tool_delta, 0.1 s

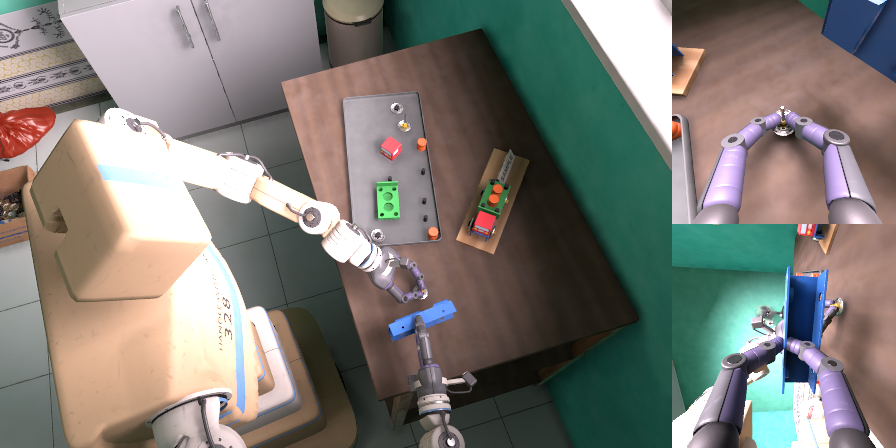R 94 1135 317, -11 7 99, 1 100 -7, 0, tips 0 -6 145, 0 7 146. L 106 1228 422, 69 69 -22, -30 -1 -95, 3, tips 0 9 146, 0 -10 147. Base. Camera 1257, -6 90 43, 100 6 0

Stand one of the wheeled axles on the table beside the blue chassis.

R500500500500500500500t500521488i500469480 L497500502500500500497t500494498i500510496 B500500500
